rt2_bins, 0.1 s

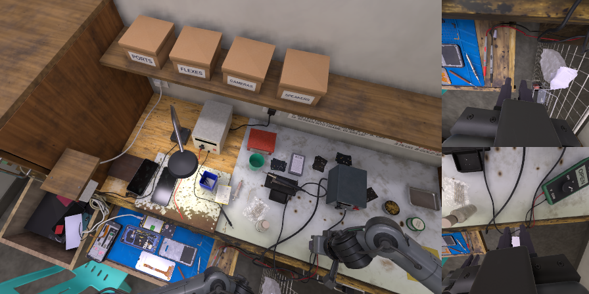R 172 -322 966, 1 0 -100, -32 -95 -1, 20. L 71 -40 841, -1 1 -100, -53 -85 0, 19. Base. Head -6 66. Camera 219 -6 1749, 41 -4 -91, -10 -99 0

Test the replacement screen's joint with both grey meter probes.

0 128 128 128 128 128 128 202 128 128 128 128 128 128 203 133 147 128 128 128
